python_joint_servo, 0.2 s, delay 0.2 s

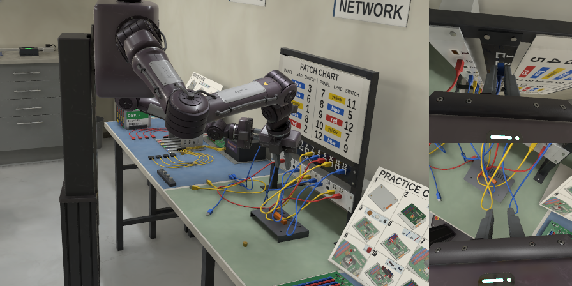R joints 32 61 -33 106 -74 -14 65, 493 -249 283, 27 33 -91, 77 -64 0, 23. L joints -7 23 -15 88 -7 18 108, 578 163 236, 90 -44 0, -1 -1 100, 11. Torso joints 926. Base. Camera 15 -1594 805, 19 93 -31, 98 -18 4
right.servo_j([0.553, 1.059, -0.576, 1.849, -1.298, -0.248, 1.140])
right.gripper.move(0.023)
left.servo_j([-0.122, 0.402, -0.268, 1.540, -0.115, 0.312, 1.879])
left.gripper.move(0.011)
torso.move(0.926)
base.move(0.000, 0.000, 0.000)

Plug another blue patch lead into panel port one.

left.servo_j([-0.108, 0.399, -0.269, 1.524, -0.119, 0.315, 1.880])
left.gripper.move(0.000)
